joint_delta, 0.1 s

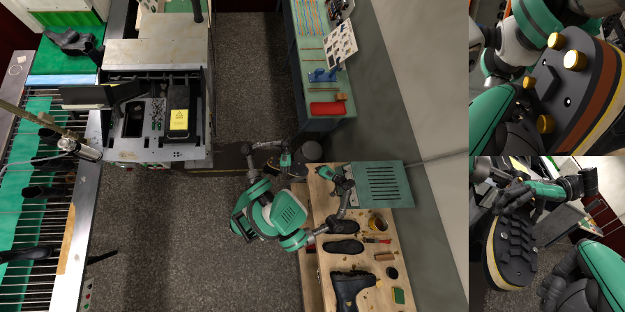R joints 107 15 -46 80 111 -89 -32, 450 71 1196, 7 25 -96, -27 94 23, 0, tips 21 44 81, 17 48 125, 7 44 74, -10 40 66, -22 38 60. L joints 82 73 -27 114 148 -108 -85, 323 233 1123, 25 -35 -90, 80 60 -1, 80, tips 21 -1 125, 21 -95 125, 4 -97 125, -12 -98 122, -27 -91 108. Torso joints 178. Base. Camera -170 201 2448, 16 22 -96, 83 -56 1

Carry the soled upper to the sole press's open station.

R500500500503500501502500t501501500i500500500m500500500r500500500l500500500 L505500502497505496505485t498444488i500531499m500516499r500507501l500499499 B498503501
